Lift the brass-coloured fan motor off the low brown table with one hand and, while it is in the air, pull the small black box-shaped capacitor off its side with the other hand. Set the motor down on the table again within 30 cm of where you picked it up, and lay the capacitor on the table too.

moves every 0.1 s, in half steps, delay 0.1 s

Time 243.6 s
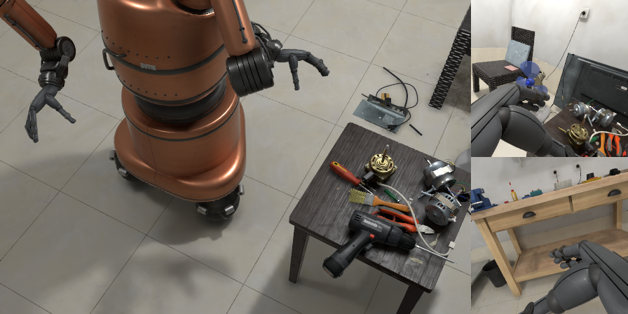C555 R378782472549544425417496444081t513490603i518589604m503590605r489590602e351696527 L545796522547550427415502447080t513510603i518411604m503410605r489410602e501740476

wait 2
Ri501500500r500491501
Rm501500500r500464495
Ri502500500m502500500r502447473
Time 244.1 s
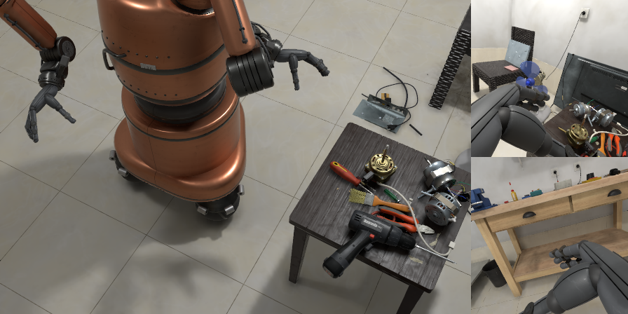C555 R378782472549544425417496444081t513490603i518589604m503590605r489584603e351696527 L545796522547550427415502447080t513510603i518411604m503410605r489410602e501740476

Rr502457456
Rr502481464
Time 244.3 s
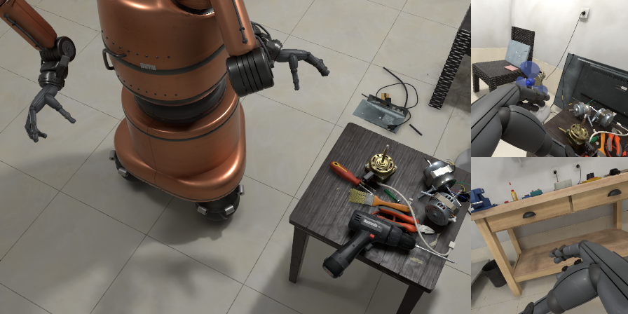C555 R378782472549544425417496444081t513490603i519589604m505590605r490543587e351696527 L545796522547550427415502447080t513510603i518411604m503410605r489410602e501740476

Rr501496481
hold
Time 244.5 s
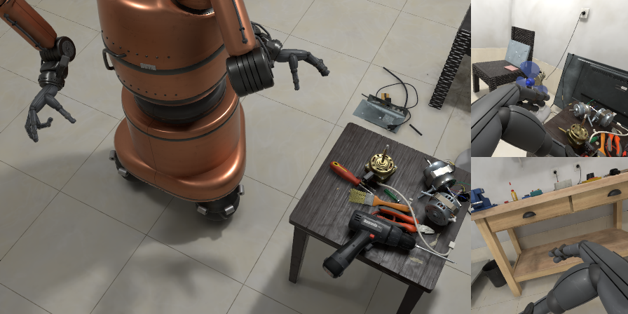C555 R378782472549544425417496444081t513490603i520589604m505590605r491534562e351696527 L545796522547550427415502447080t513510603i518411604m503410605r489410602e501740476

Rr500500495
R500504500 L500504500
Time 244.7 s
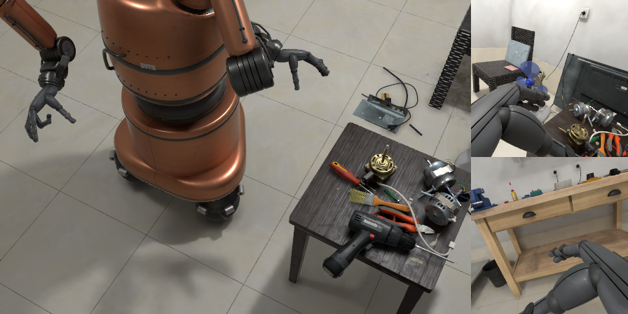C555 R378782472549544425417496444081t513489603i520589604m505590605r492533559e351696527 L545796522547550427415502447080t513510603i518411604m503410605r489410602e501740476

R500516500e500516500 L500516500e500516500
R500530500e500532500 L500530500e500532500
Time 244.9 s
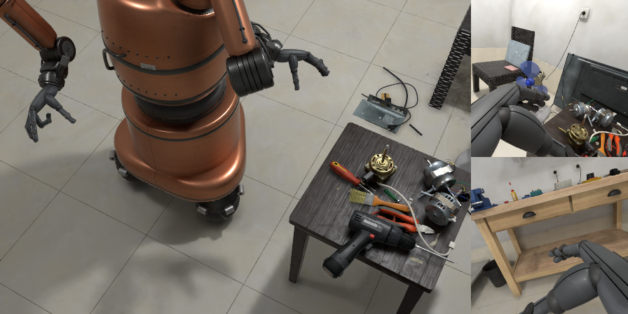C555 R378783472549544425417496444081t513489603i520589604m505590605r491534556e351697527 L545796522547550427415502447080t513510603i518411604m503410605r489410602e501742476

R500544500e500544500 L500544500e500544500
R500552500e500552500 L500552500e501548503
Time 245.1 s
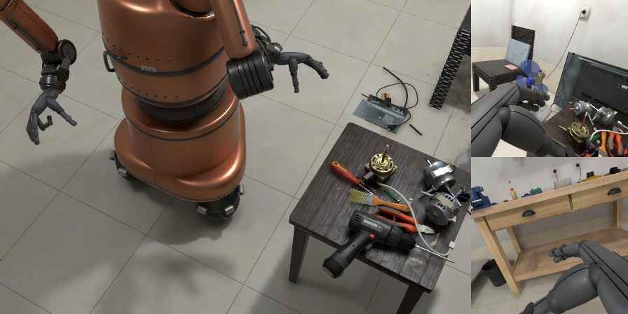C555 R378787472549544425417496444081t513489603i520589604m505590605r491534555e351702527 L545801522547550427415502447080t513510603i518411604m503410605r489410602e501746476

R499552502e500552500 L499552502e501548503
R502544501e500544500 L500544500e499544502
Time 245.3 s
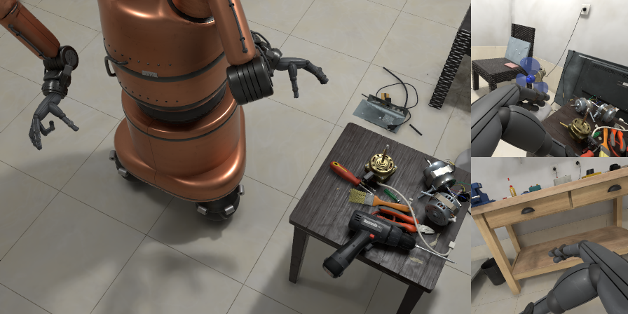C555 R378793472549544425417496444081t513489603i520589604m505590605r491534555e351708527 L545807522547550427415502447080t513510603i518411604m503410605r489410602e501752477

R502540501e500540500 L500540500e498542499
R500540500e500542500 L500540500e500542500
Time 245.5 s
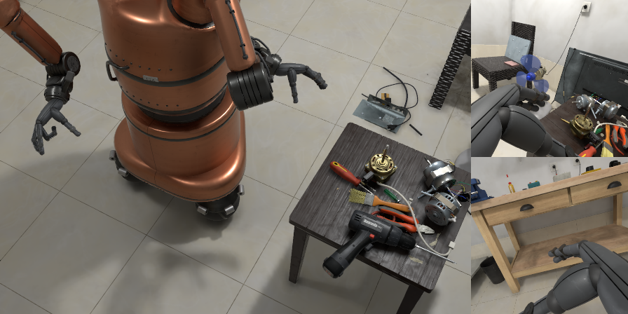C555 R378798472549544425417496444081t513489603i520589604m505590605r491534555e351712527 L545811522547550427415502447080t513510603i518411604m503410605r489410602e501756477

R500538500e500540500 L500540500e500542500
R500540500e500542500 L502542501e500542500
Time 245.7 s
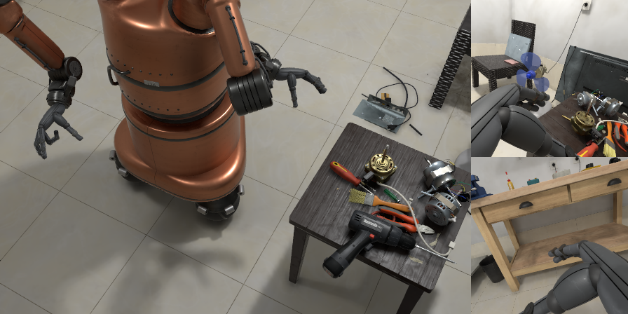C555 R378802472549544425417496444081t513489603i520589604m505590605r491534555e351717527 L545816522547550427415502447080t513510603i518411604m503410605r489410602e501761477

R500538500e500538500 L502538501e500540500
R500528500e499528502 L499526502e502534497
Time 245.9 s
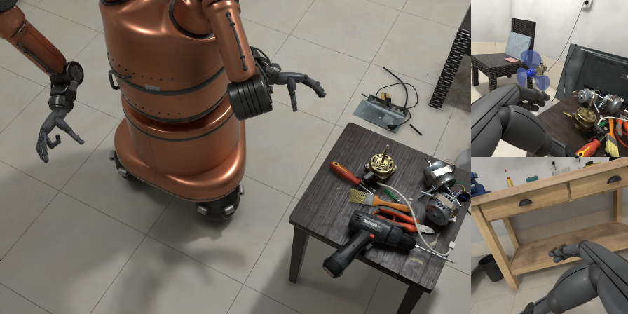C555 R378807472549544425417496444081t513489603i520589604m505590605r491534555e351721527 L545821522547550427415502447080t513510603i518411604m503410605r489410602e501765477

Re503512499
hold
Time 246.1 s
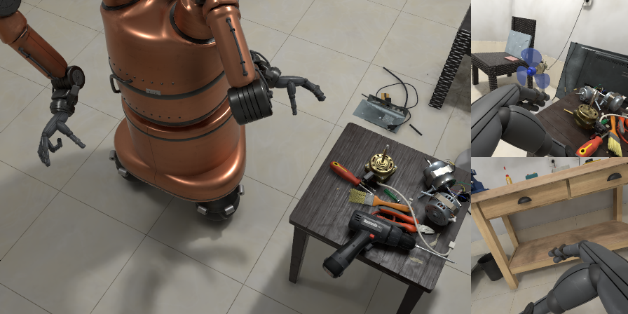C555 R378809472549544425417496444081t513489603i520589604m505590605r491534555e351723527 L545823522547551427415502447080t513510603i518411604m503410605r489410602e502768476

L501500498
hold
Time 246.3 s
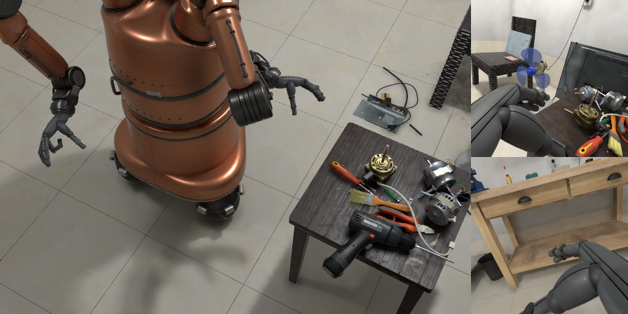C555 R378809472549544425417496444081t513489603i520589604m505590605r491534555e351722527 L545823522547550427415502447080t513510603i518411604m503410605r489410602e501767476

hold
L508500498504500500500
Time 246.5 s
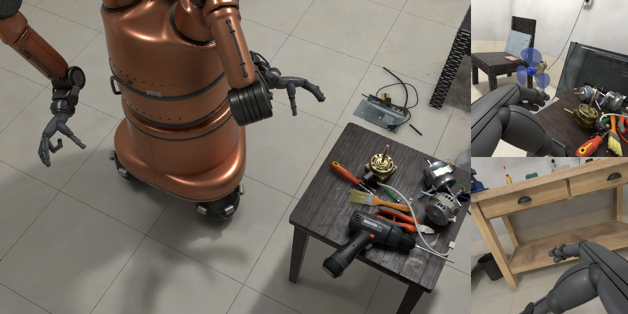C555 R378809472549544425417496444081t513489603i520589604m505590605r491534555e351722527 L545823522547550427415502447080t513510603i518411604m503410605r489410602e501767476

L519500493507500500500
L534504486514502500500
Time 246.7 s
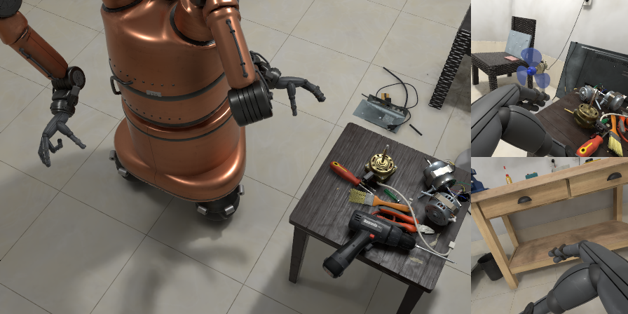C555 R378809472549544425417496444081t513489603i520589604m505590605r491534555e351722527 L546823521547552428415503447080t513510603i518411604m503410605r489410602e502766476

L550506479523504500500
L566508473531506500500
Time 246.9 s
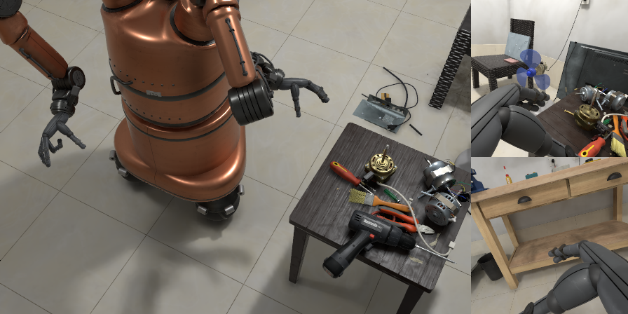C555 R378809472549544425417496444081t513489603i520589604m505590605r491534555e351723527 L550824520546556431415507448080t513510603i518411604m503410605r489410602e502762474

L577508470534510502500
L581510468533512504500e506468490
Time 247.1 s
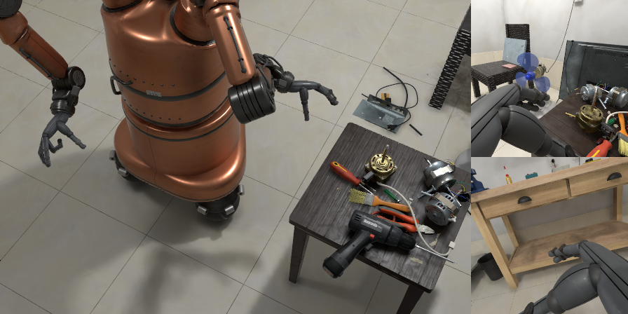C555 R378809472549544425417496444081t513489603i520589604m505590605r491534555e351723527 L558825516544564437413512452080t513510603i518411604m503410605r489410602e503758473

L580512470532514506500e509476494
L577514470531518507500e516484501
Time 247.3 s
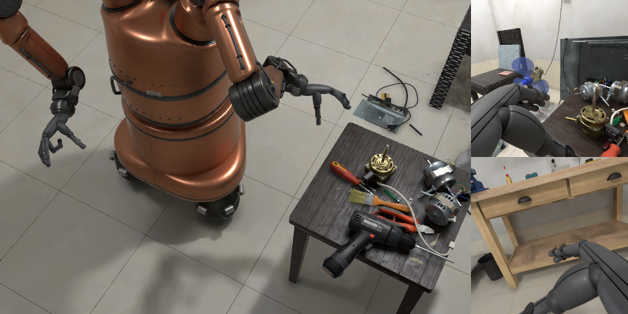C555 R378809472549544425417496444081t513489603i520589604m505590605r491534555e351723527 L566826513540572443411516458080t513510603i518411604m503410605r489410602e504755472

L576514472527522510500e525490506
L574516475524524510500e532498513
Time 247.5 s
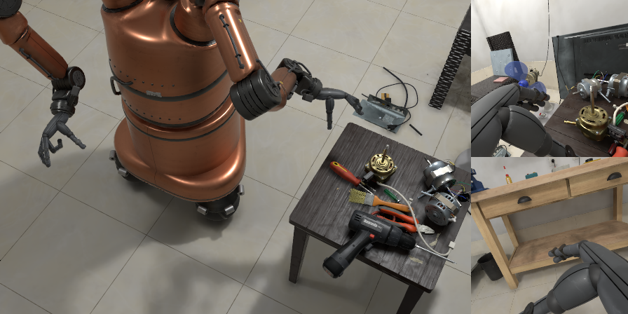C555 R378809472549544425417496444081t513489603i520589604m505590605r491534555e351722527 L575828510533579449407518467080t513510603i518411604m503410605r489410602e507754473

L569518479521526511500e539502517
L562518480517530511500e541508521
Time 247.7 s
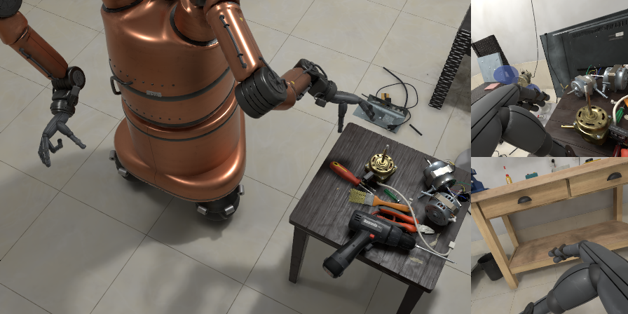C555 R378809472549544425417496444081t513489603i520589604m505590605r491534555e351723527 L582830508525585454404517478080t513510603i518411604m503410605r489410602e511754474

L557518481514532511500e544510525
L553518483512532512500e545514530
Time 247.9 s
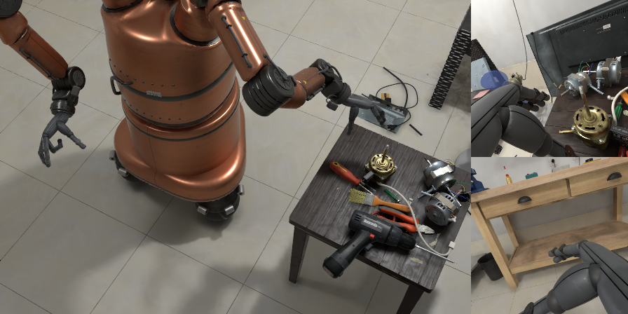C555 R378809472549544425417496444081t513489603i520589604m505590605r491534555e351723527 L589832505516589457401514490080t513510603i518411604m503410605r489410602e516755477

L549518486510532511500e544518535
L545518488507534511500e545520537
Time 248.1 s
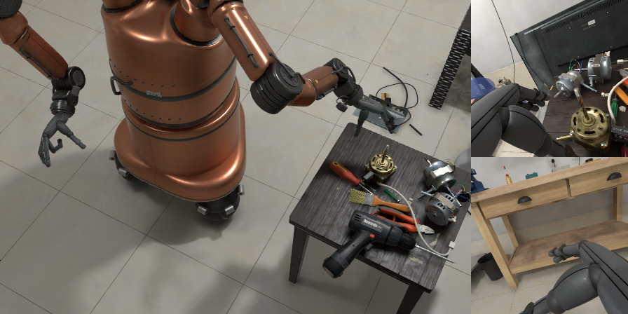C555 R378809472549544425417496444081t513489603i520589604m505590605r491534555e351722527 L594834504507591459400509503080t513510603i518411604m503410605r489410602e520757481

L541518490504536509500
L537518493502536508500
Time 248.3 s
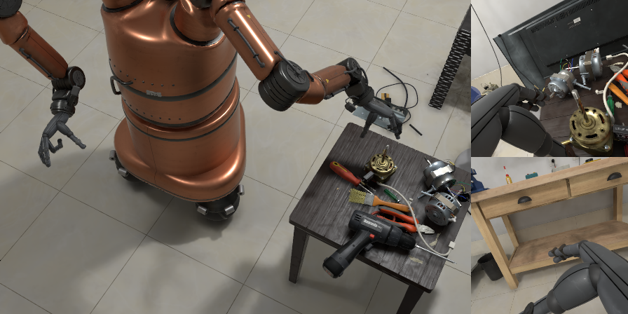C555 R378809472549544425417496444081t513489603i520589604m505590605r491534555e351723527 L598836503498592461401505516080t513510603i518411604m503410605r489410602e526760485

L533518492503536507500
L530518493501536506500
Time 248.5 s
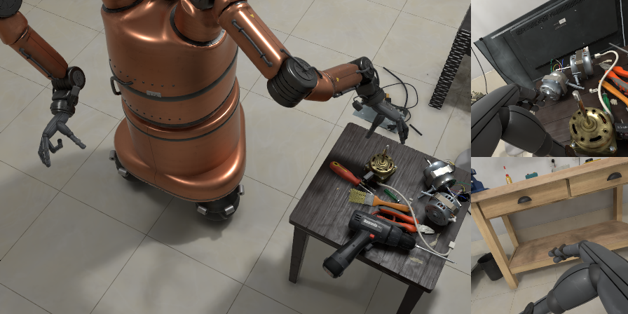C555 R378809472549544425417496444081t513489603i520589604m505590605r491534555e351723527 L602839502490592463404502530080t513510603i518411604m503410605r489410602e530762490

L526518495499536506500
L525516497497536505500
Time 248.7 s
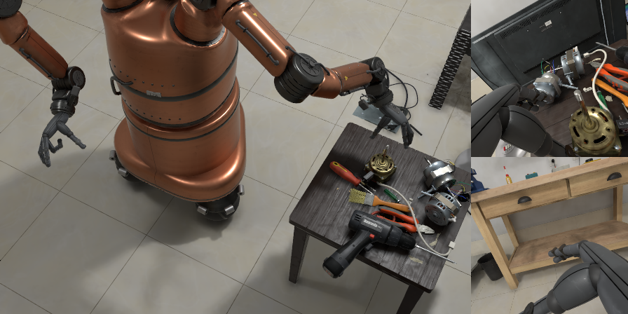C555 R378809472549544425417496444081t513489603i520589604m505590605r491534555e351723527 L605841501483592465409499542080t513510603i518411604m503410605r489410602e535764496

L524516496498534503500
L520514498498532503500
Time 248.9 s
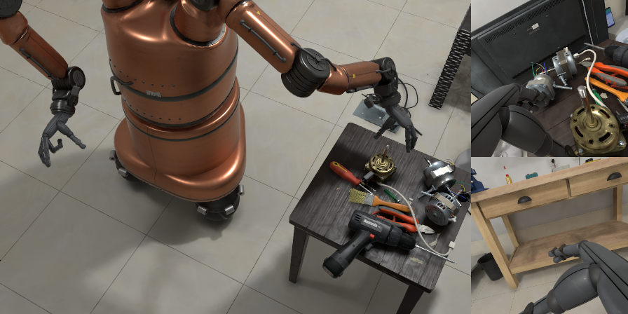C555 R378809472549544425417496444081t513489603i520589604m505590605r491534555e351723527 L607842501476591467416498554080t513510603i518411604m503410605r489410602e539766503

L515512498496528502500
L510508499497518501500
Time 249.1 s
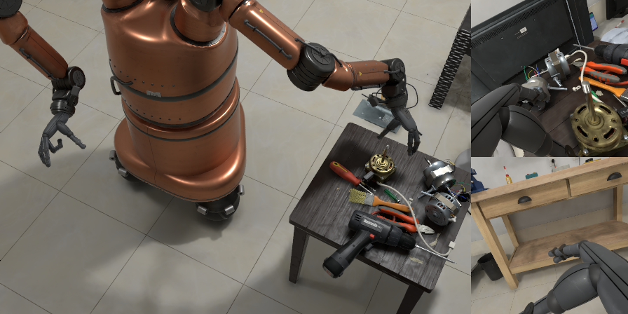C555 R378809472549544425417496444081t513489603i520589604m505590605r491534555e351723527 L609844501471591469423497564080t513510603i518411604m503410605r489410602e543767510

L506504499500510500500
L503502499500506500500
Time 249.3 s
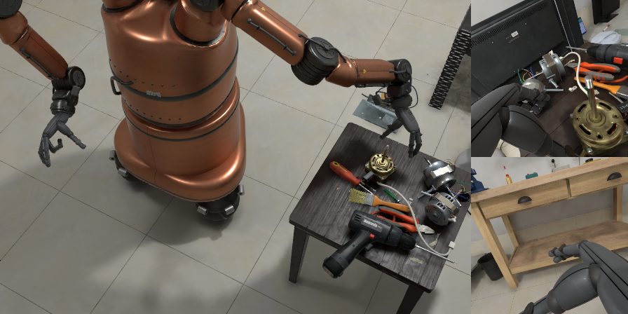C555 R378809472549544425417496444081t513489603i520589604m505590605r491534555e351723527 L610845501469591470427498568080t513510603i518411604m503410605r489410602e544768513

hold
hold
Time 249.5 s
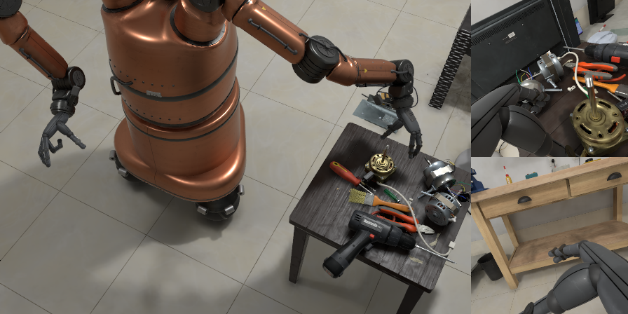C555 R378809472549544425417496444081t513489603i520589604m505590605r491534555e351723527 L610845501469591471428497570080t513510603i518411604m503410605r489410602e544768514

hold
hold
hold
